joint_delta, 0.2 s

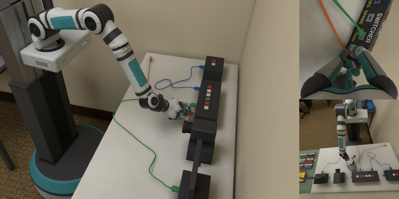R joints 9 66 84 -81 -41 89, 768 55 51, 56 57 -60, 82 -28 50, 40, tips 0 28 100, 9 -6 148, 12 17 147, -20 28 147, -8 -6 147. Torso joints 757. Base. Camera 971 -944 1012, -28 70 -66, 93 37 0

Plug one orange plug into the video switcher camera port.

R495498503534512462501t500500500i484507490m500500500r500499500l520502487 B500500500
